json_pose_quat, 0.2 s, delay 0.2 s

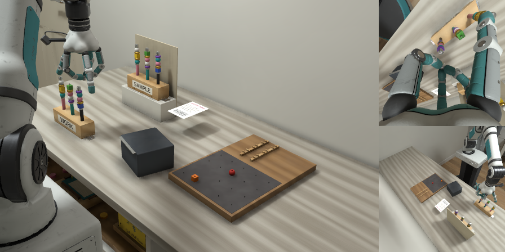R 481 456 185, 0 -1 -100, 100 -3 0, 7, tips 0 -11 133, 96 -31 142, 8 9 133, -6 9 133, -89 -29 145. Base. Camera -111 -565 622, 64 62 -46, 71 -70 3
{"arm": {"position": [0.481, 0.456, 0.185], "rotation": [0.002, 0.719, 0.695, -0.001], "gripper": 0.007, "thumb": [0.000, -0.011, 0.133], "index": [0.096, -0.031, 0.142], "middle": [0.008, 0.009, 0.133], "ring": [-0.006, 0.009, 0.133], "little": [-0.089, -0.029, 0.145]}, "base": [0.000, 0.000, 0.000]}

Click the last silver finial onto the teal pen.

{"arm": {"position": [0.459, 0.512, 0.171], "rotation": [-0.002, 0.708, 0.706, 0.000], "gripper": 0.000, "thumb": [0.000, 0.002, 0.121], "middle": [-0.001, -0.001, 0.123], "ring": [0.001, -0.001, 0.123]}}
